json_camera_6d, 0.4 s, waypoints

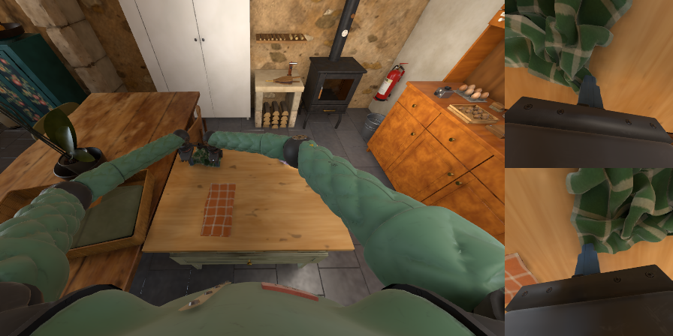R -217 -22 1073, 0 63 77, 0 -77 63, 0. L -379 -30 1077, 0 63 77, 0 77 -63, 0. Base. Head 0 50. Camera 1609, 0 -64 -77
{"right": {"position": [-0.217, -0.022, 1.073], "rotation": [-1.000, -0.002, 0.003, 0.004, -0.774, 0.633], "gripper": 0.000}, "left": {"position": [-0.379, -0.030, 1.077], "rotation": [1.000, -0.002, 0.002, 0.002, 0.775, -0.632], "gripper": 0.000}, "base": [0.000, 0.000, 0.000], "head": [-0.002, 0.872]}

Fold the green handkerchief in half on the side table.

{"right": {"position": [-0.214, -0.015, 1.070], "rotation": [-1.000, 0.001, 0.000, -0.001, -0.774, 0.633], "gripper": 0.000}, "left": {"position": [-0.380, -0.024, 1.076], "rotation": [1.000, -0.002, 0.002, 0.002, 0.775, -0.632], "gripper": 0.000}, "base": [0.000, 0.000, 0.000], "head": [-0.002, 0.872]}
